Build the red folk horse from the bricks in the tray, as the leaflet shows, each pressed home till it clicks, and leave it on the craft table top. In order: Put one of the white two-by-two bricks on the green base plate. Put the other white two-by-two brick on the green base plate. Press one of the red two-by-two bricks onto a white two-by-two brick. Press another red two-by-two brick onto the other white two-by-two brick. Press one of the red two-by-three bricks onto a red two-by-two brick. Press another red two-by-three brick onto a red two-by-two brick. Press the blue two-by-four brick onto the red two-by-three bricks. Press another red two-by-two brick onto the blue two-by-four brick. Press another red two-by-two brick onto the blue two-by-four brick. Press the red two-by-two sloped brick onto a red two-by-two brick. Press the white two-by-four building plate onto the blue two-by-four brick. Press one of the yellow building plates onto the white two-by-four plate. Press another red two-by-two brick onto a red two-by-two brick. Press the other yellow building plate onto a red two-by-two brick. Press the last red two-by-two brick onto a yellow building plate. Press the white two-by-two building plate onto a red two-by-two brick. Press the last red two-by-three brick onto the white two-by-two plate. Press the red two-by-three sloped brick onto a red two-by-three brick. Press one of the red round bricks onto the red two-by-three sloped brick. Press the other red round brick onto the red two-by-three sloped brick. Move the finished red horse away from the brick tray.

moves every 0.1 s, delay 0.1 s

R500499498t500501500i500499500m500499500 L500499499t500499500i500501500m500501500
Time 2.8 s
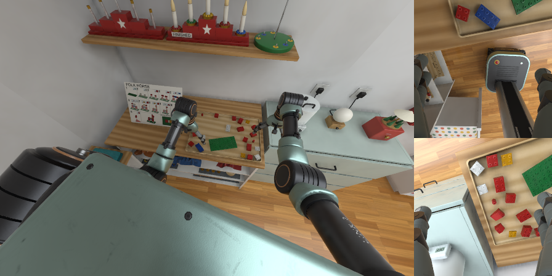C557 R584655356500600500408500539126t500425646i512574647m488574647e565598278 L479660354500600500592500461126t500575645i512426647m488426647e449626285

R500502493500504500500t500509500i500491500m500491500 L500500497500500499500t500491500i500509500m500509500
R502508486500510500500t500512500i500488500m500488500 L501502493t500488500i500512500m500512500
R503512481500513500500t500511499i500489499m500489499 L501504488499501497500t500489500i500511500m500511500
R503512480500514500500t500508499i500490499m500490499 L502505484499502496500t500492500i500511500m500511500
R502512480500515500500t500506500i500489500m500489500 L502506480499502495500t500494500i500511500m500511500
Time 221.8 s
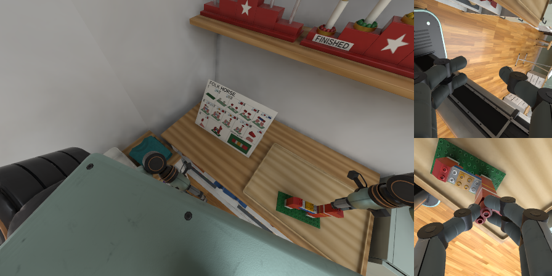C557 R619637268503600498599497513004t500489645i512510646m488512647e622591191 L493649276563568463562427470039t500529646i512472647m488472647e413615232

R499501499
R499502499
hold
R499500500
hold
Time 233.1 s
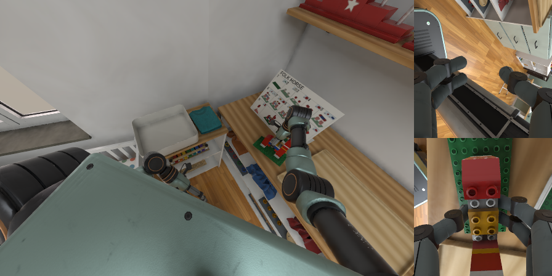C557 R596667349500600500573500568026t500479645i512522646m488522646e571603274 L493649276563568463562427470039t500529646i512472647m488472647e413615231

R500501499
R500501499
R500501499
R500498499
hold
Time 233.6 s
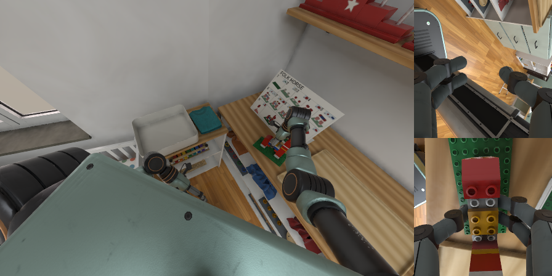C557 R596667350500600500573500568026t500479645i512522646m488522646e571603274 L493649276563568463562427470039t500529646i512472647m488472647e413615231

hold
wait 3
R500499499t500514495i500488496m500488496
Rt500504499i500497499m500496499
Rt500499500i500501500m500501500
Rt500498500i500502500m500502500
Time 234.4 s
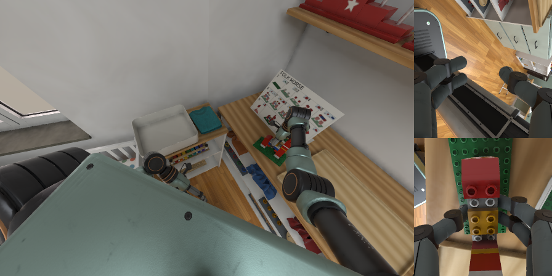C557 R596667350500600500573500568030t500476645i512523646m488523647e571603274 L493649276563568463562427470039t500529646i512472647m488472647e413615231

Rt500497500i500503500m500503500
Rt500496500i500504500m500504500
Rt500487500i500512500m500512500
Rt500482500i500518500m500518500
hold
hold
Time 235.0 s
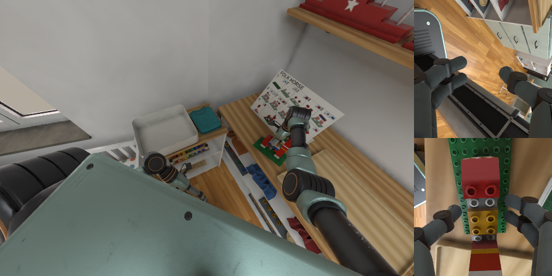C557 R596667350500600500573500568063t500459645i512540647m488539647e571603274 L493649276563568463562427470039t500529646i512472647m488472647e413615231

hold
hold
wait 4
R499495499
R498479500
R496461503
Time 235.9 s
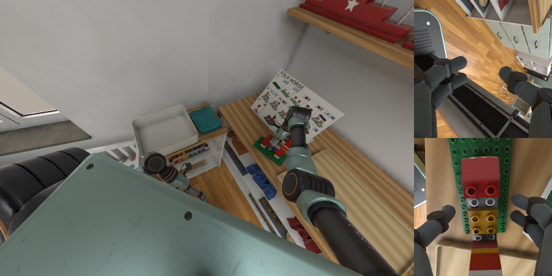C557 R596666350500600500573500568069t500457645i512543646m488543647e571603274 L493649276563568463562427470039t500529646i512472647m488472647e413615231

R494451505
R493449506
R493452507
R493457508
R494467506
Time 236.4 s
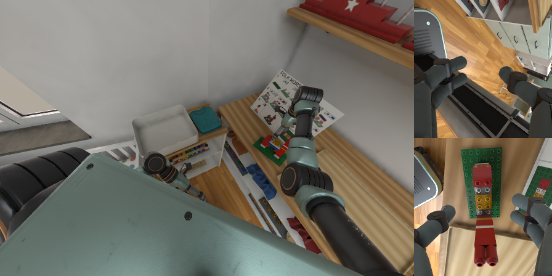C557 R592641353500600500573500568069t500457645i512543646m488543647e569597279 L493649276563568463562427470039t500529646i512472647m488472647e413615231

R496477503
R497488500
hold
R500499499
hold
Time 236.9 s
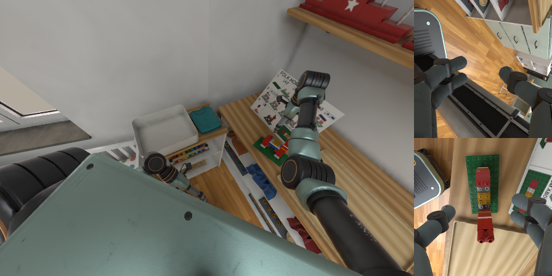C557 R591632355500600500573500568069t500457645i512543646m488543647e569594281 L493649276563568463562427470039t500529646i512472647m488472647e413615231

hold
hold
hold
hold
hold
